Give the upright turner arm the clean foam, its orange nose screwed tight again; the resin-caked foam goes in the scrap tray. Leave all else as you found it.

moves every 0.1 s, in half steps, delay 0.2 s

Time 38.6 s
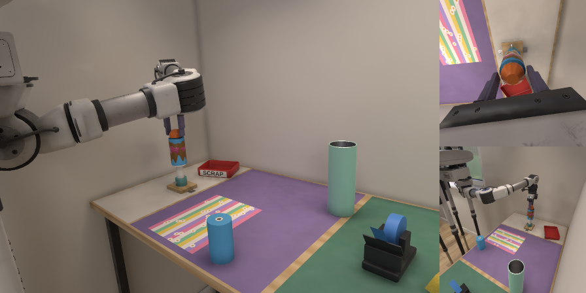C514 R453554516500600500435500576058e477511430

R500500500500624500500
R500500500500624500500
R500500500500624500500
R500500500500624500500e500494498
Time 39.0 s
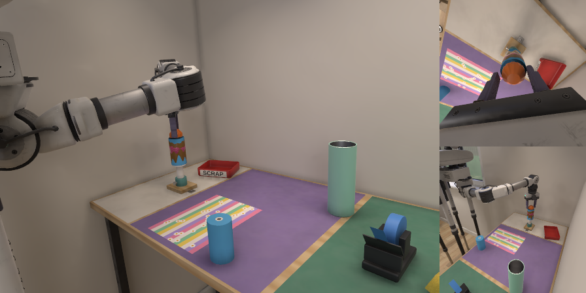C514 R454554516500600500517500599058e477508430

R500500500500624500500
R498500500500624500500
R498500500500624500500
R500500500500624500500
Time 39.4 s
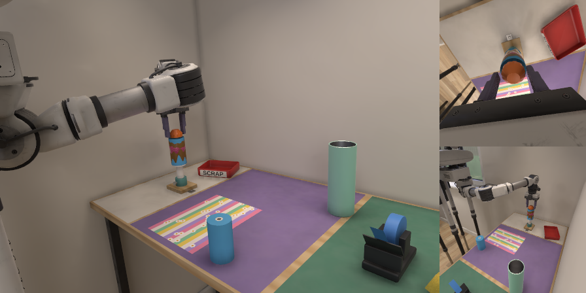C514 R453554516500600500586500551058e476506429

R502500500500624500500
R500500500500624500500
R500500500500624500500
R500500500500624500500
